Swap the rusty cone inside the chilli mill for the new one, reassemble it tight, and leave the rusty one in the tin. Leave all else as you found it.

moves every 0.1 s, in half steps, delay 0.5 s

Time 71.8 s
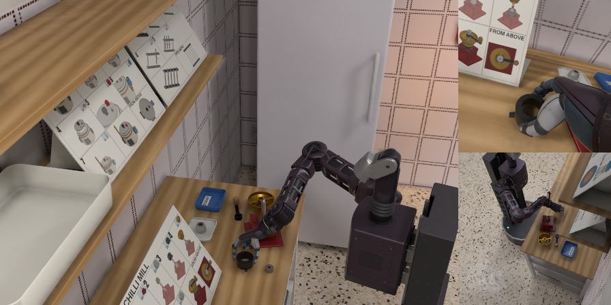C532 R504808577481588457409500542052t512507604i520571606m505572605r491536547l482535543e570748639

R501506498
hold
hold
R502500497t502512500i500493500m499494500
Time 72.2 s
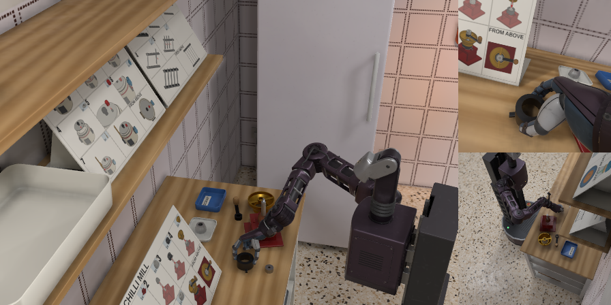C532 R504809577480587456409500542052t512507604i520571606m505572605r491536547l482535543e571750640

Rt501504500i500498500m500498500
Rt500499500i500501500m500501500
R501500498t500497500i500503500m500503500
Rt500495500i500505500m500505500
Rt500495500i500506500m500505500r500500503l500499501
Rt500497500i500503500m500503500r500499503l500498505
Rr500499506l500499504
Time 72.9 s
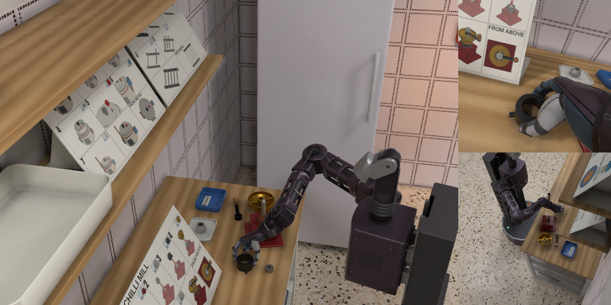C532 R504810577480587456409500542054t512506604i520572606m505572605r491536547l482535543e570751640

hold
Rl500500501
Rr500500502l500500501
hold
R499496497l501500501
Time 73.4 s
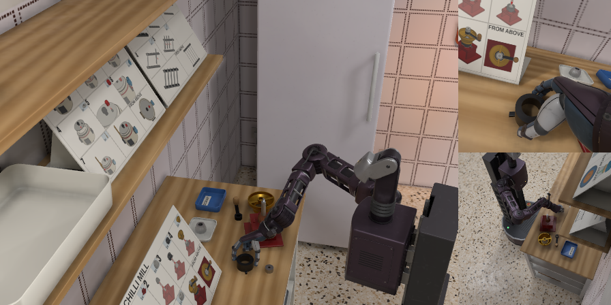C532 R504811577480587456409500542064t512501604i520578606m505578605r491535549l482534544e571751640

R499478497r500500501l501500501e502480501
R501456498l501500501e503460499
R503436502l500500501
R506424510l500500501
R514418524502500501500
